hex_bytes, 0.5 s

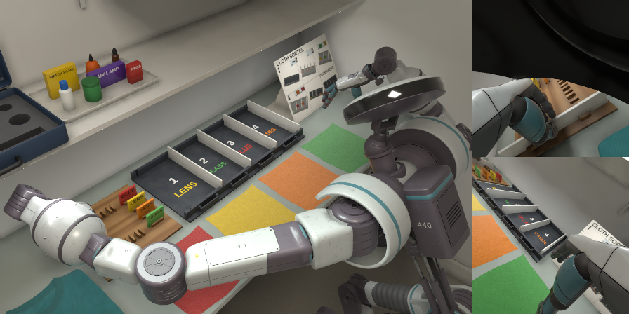R 458 956 1512, 1 100 0, -93 0 36, 119, tips 21 -14 152, 30 130 154, 6 130 155. L -448 1064 901, 0 100 0, -67 0 -75, 14, tips 21 -41 153, 30 -75 154, 6 -75 154. Base. Camera 1131, 1 63 78, 100 -2 0

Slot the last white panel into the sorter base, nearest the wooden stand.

800800800800800800000800800800800800800800800800804803858800800800E3C800800800800800800800800800800800800
